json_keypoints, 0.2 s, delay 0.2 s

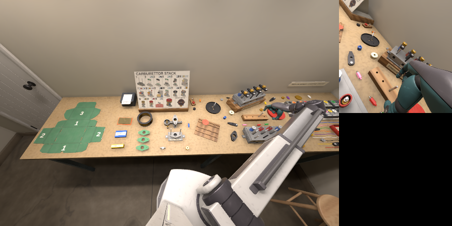R 719 -336 991, -1 2 -100, 76 65 0, 39, tips 15 7 119, 15 87 119, 7 36 87, -8 31 79, -18 32 70. Base. Camera 22 194 1678, 54 20 -82, 34 -94 0
{"arm": {"points": [721.2, -337.9, 1111.0, 697.0, -355.3, 991.0, 742.0, -316.4, 991.1], "thumb": [15.1, 7.2, 118.7], "index": [14.9, 87.1, 118.5], "middle": [6.6, 36.2, 87.4], "ring": [-8.5, 31.3, 78.6], "little": [-17.6, 31.9, 69.9]}, "base": [0.0, 0.0, 0.000]}

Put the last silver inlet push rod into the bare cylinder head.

{"arm": {"points": [774.2, -347.9, 1072.9, 756.4, -352.7, 952.9, 791.2, -339.9, 953.0], "thumb": [16.9, 23.0, 104.2], "index": [17.1, 70.8, 105.1], "middle": [6.6, 36.1, 87.3], "ring": [-8.4, 31.2, 78.1], "little": [-17.4, 32.0, 70.3]}, "base": [0.0, 0.1, 0.000]}
